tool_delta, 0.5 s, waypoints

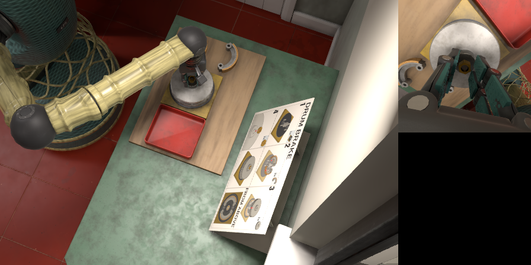R -9 1638 772, 0 100 0, -99 0 -12, 27. Camera 1766, 1 94 34, 100 -1 0

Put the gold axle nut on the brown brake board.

R500500500500499622500
